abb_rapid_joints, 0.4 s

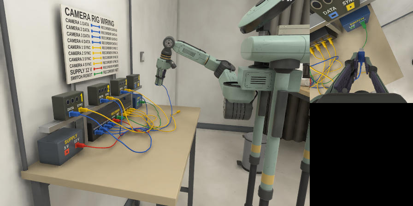R joints 87 109 -64 91 101 -102 37, 654 -320 193, 24 -12 -96, -44 -90 0, 17. Torso joints 580. Base. Camera 336 999 381, 25 -94 -23, -97 -26 0
MoveAbsJ [87.1,108.7,-63.6,91.3,101.4,-102.2,36.5], vmax, fine, tool0;
g_MoveTo 17.0;
Set_torso [579.9];
Set_base [0.0,0.0,0.0];

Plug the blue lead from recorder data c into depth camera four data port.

MoveAbsJ [77.5,108.1,-65.4,80.5,100.2,-101.1,18.7], vmax, fine, tool0;
g_MoveTo 0.2;
